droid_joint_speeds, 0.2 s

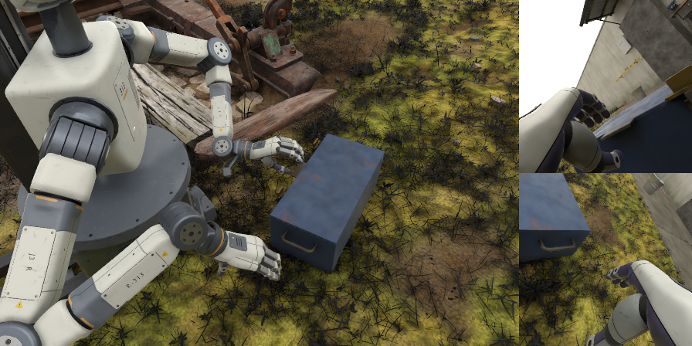R joints -34 56 24 144 41 -73 34, 357 -339 237, 0 0 -100, 100 0 0, 96, tips 15 -12 123, 21 106 124, 4 106 125, -13 107 122, -28 104 102. L joints 59 32 -119 104 -53 -78 123, 532 44 162, 78 -24 -57, -55 17 -82, 50, tips 15 -14 124, 21 -79 125, 4 -80 125, -12 -80 122, -27 -82 109. Torso joints 27. Base. Camera 362 -783 972, 5 71 -71, 99 -12 -4

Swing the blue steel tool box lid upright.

[0.00, 0.00, 0.00, 0.00, 0.00, 0.00, 0.00, 0.00, 0.000, 0.000, 0.000, 0.000, 0.000, 0.000, 0.000, 0.000, 0.000, 0.000, 0.000, 0.000, 0.000, 0.000, 0.000, 0.04, -0.17, 0.13, -0.23, 0.14, 0.15, 0.00, 0.47, 0.000, 0.000, 0.000, 0.000, 0.000, 0.000, 0.000, 0.000, 0.000, 0.000, 0.000, 0.000, 0.000, 0.000, 0.000, 0.000, 0.000, 0.000, 0.00]
